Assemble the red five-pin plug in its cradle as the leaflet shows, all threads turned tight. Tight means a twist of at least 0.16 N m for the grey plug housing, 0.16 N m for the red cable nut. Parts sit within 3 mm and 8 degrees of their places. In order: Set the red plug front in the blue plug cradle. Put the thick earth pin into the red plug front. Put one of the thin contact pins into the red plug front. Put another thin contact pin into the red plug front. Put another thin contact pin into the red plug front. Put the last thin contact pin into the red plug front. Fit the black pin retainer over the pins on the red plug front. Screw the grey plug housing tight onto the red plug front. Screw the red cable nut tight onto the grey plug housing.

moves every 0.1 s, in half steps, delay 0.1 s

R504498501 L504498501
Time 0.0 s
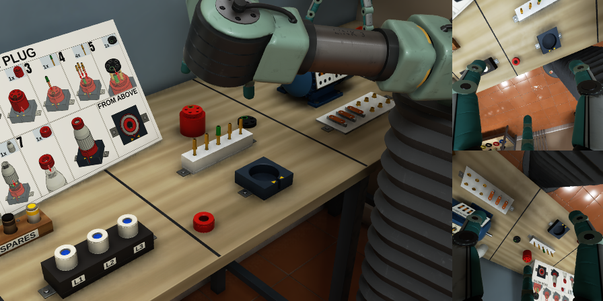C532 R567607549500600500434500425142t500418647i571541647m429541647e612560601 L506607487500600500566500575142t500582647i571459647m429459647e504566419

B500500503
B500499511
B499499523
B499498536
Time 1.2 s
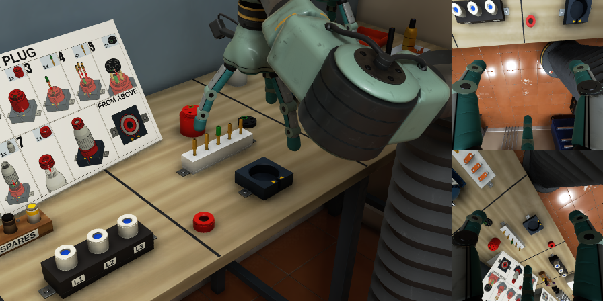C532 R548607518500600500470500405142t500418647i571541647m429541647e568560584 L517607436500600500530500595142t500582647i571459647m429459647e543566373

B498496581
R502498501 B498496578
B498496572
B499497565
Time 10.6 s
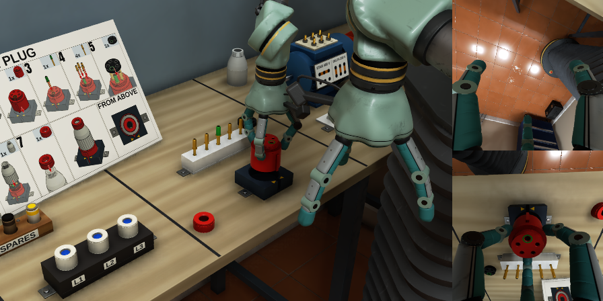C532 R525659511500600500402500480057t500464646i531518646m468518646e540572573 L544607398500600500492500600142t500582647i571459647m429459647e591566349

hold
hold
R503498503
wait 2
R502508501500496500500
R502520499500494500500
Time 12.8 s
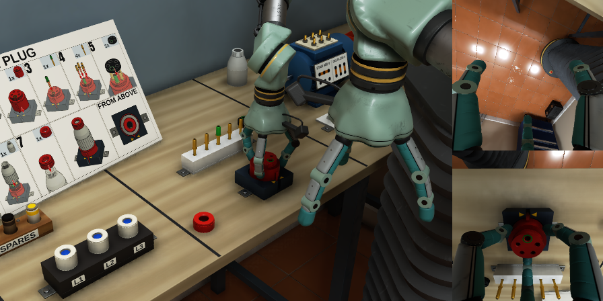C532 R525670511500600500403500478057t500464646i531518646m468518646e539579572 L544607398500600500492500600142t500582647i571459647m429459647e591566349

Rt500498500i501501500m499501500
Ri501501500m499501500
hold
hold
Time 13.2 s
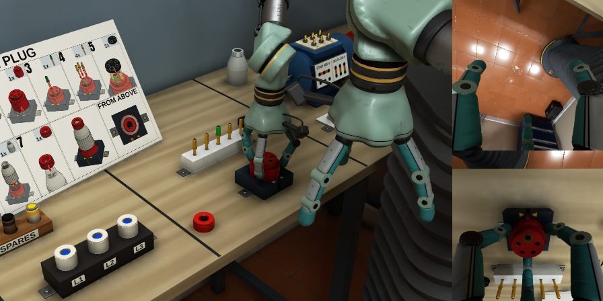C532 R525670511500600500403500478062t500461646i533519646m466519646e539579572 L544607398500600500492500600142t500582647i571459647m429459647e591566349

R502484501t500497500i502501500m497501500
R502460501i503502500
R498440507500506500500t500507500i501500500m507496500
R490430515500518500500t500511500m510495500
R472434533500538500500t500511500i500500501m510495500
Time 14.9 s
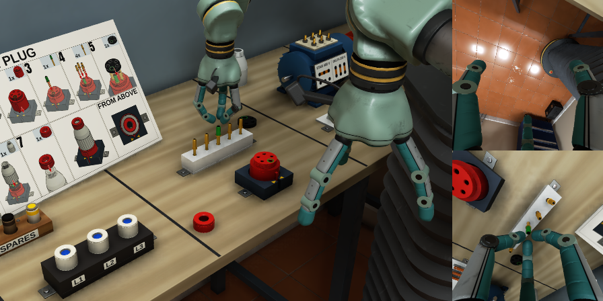C532 R500658537500600500424500565010t500487645i514508644m492505643e546575586 L544607398500600500492500600142t500582647i571459647m429459647e591566349

Rt500497501i499499501m496503502
hold
Rt500497501
Ri500500501
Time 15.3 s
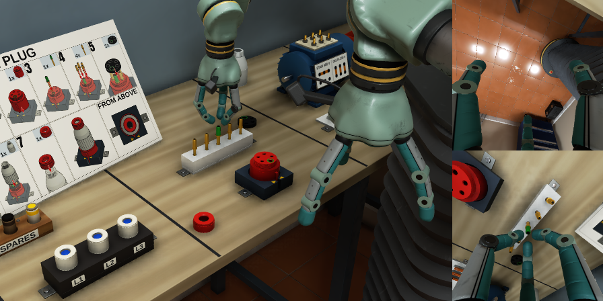C532 R500658537500600500424500565017t500484646i515508646m487508646e546575586 L544607398500600500492500600142t500582647i571459647m429459647e591566349

Rm499500500
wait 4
R502496499
hold
hold
R500508500
R500520500
R500530500
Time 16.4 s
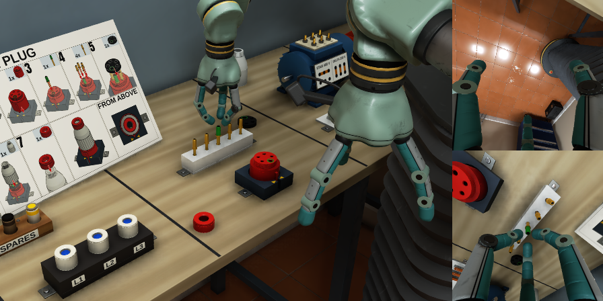C532 R500658537500600500424500565019t500482647i515508647m485509647e546576585 L544607398500600500492500600142t500582647i571459647m429459647e591566349

R502534499
R502524499
R502514499
R502504501
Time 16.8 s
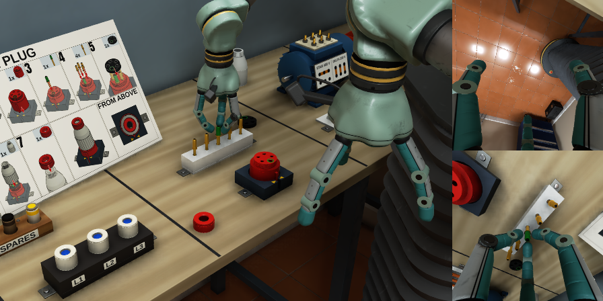C532 R500663537500600500424500565019t500482647i515508647m485509647e545578584 L544607398500600500492500600142t500582647i571459647m429459647e591566349

Rt500504500i496498500m503498500
Rt500505500i495497500m504498500
Rt500505500m504498500
Rt500503499i495497498m504498498
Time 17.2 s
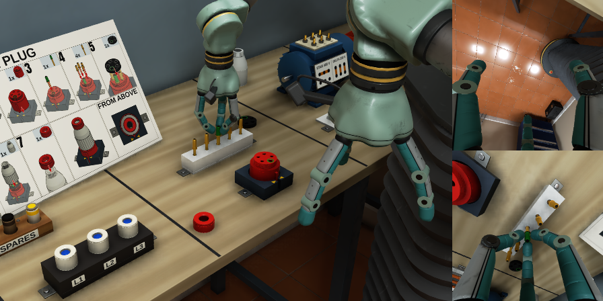C532 R500663537500600500424500565012t500486647i512507647m488507647e545578585 L544607398500600500492500600142t500582647i571459647m429459647e591566349

Rt500512494i485491490m515491491
Rt500503499i495498498m504498498
Rt500508496i489494494m510494495
Rt500514492i482490488m517490489
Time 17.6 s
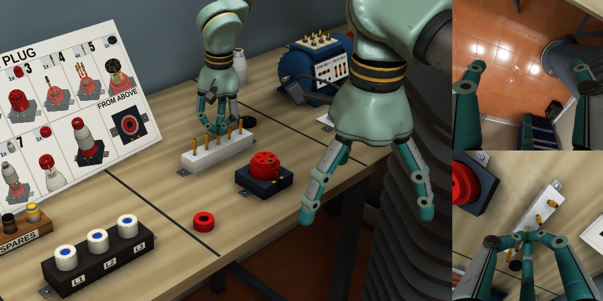C532 R500663537500600500424500565006t500488646i509505646m490506646e545579585 L544607398500600500492500600142t500582647i571459647m429459647e591566349

R502492501t500517490i478488484m521488485
R502470501t500516491i480489486m519489487
R504444499t500515492i481489487
R515424487
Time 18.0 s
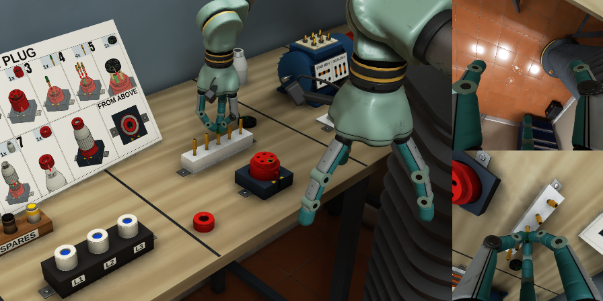C532 R500662537500600500424500565005t500490645i508505645m491505645e546578585 L544607398500600500492500600142t500582647i571459647m429459647e591566349

R531418470
R555422445t500514492m518490488
R576432424i482490488e493452475
R590442408
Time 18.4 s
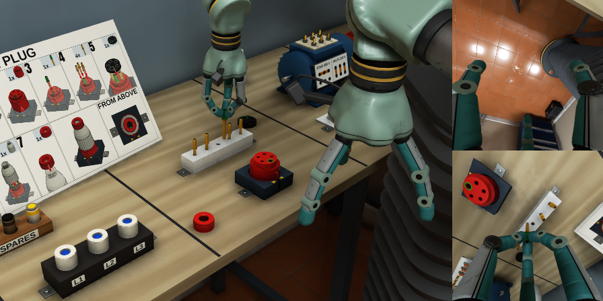C532 R506649530499600500424500565005t500490645i508504646m491505645e546569585 L544607398500600500492500600142t500582647i571459647m429459647e591566349

R598454399
R600470398
R595486404
R576508424499502498500
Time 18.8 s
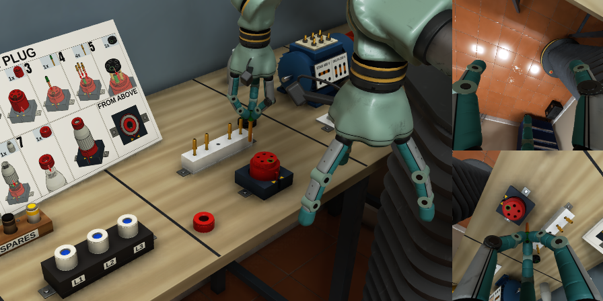C532 R520643515499600501424499565005t500490645i508505646m491505645e544565578 L544607398500600500492500600142t500582647i571459647m429459647e591566349

R555524447
R533524470
hold
hold
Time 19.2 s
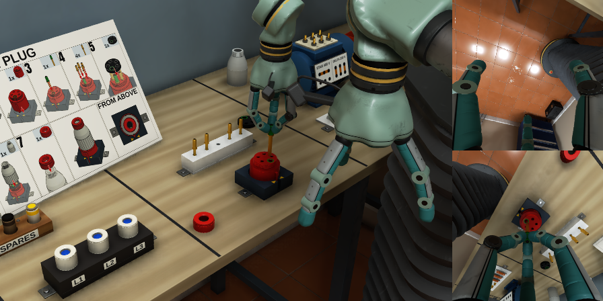C532 R527646508500600501424500566005t500490645i508505646m491505645e541566574 L544607398500600500492500600142t500582647i571459647m429459647e591566349

R504500501t500513493m517490489
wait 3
Ri483491489
hold
R501498504
hold
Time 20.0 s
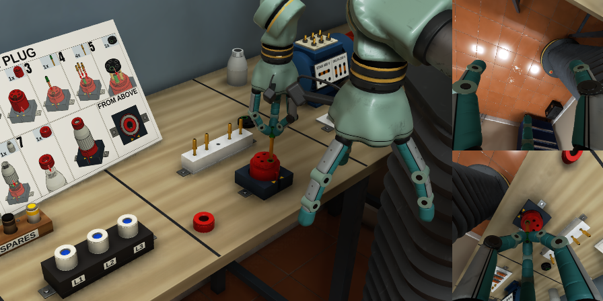C532 R527647508500600500424500566005t500489646i508505646m491505645e541567573 L544607398500600500492500600142t500582647i571459647m429459647e591566349

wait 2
R503504503
R503508503
R503518503
R503524503
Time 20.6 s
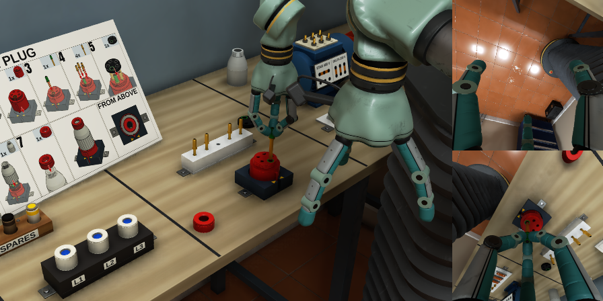C532 R527648508500600500425500566005t500489646i508505646m491505645e541568573 L544607398500600500492500600142t500582647i571459647m429459647e591566349

R503536503
R503546503
R503556503
R502558501
